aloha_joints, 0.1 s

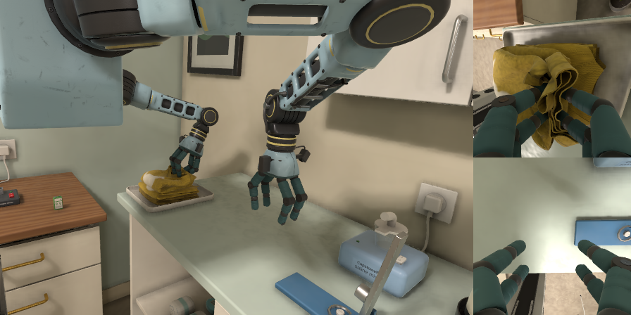R joints 102 41 -125 112 -93 61 -21, 418 -160 1021, 1 0 -100, 0 -100 0, 64, tips 19 -40 131, 19 40 131, -19 40 131, -19 -40 131. L joints 55 38 -67 57 75 -102 -163, 454 323 957, -47 -1 -88, 88 1 -47, 2, tips 19 10 128, 19 -8 129, -19 -10 130, -19 8 129. Torso joints 874. Base. Camera -47 -575 1288, 62 74 -25, 78 -63 8
[0.961, 0.659, -1.165, 0.999, 1.312, -1.786, -2.844, 0.02, 0.019, 0.010, 0.128, 0.019, -0.008, 0.129, -0.019, -0.010, 0.130, -0.019, 0.008, 0.129, 1.774, 0.711, -2.189, 1.954, -1.616, 1.066, -0.364, 0.57, 0.019, -0.040, 0.131, 0.019, 0.040, 0.131, -0.019, 0.040, 0.131, -0.019, -0.040, 0.131, 0.874, 0.000, 0.000, 0.000]

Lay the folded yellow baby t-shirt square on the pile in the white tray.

[0.961, 0.647, -1.168, 0.977, 1.306, -1.777, -2.854, 0.00, 0.019, 0.000, 0.124, 0.019, 0.010, 0.120, -0.019, 0.010, 0.119, -0.019, -0.010, 0.120, 1.773, 0.711, -2.188, 1.953, -1.616, 1.066, -0.365, 0.58, 0.019, -0.041, 0.131, 0.019, 0.039, 0.131, -0.019, 0.040, 0.131, -0.019, -0.040, 0.131, 0.874, 0.000, 0.000, 0.000]
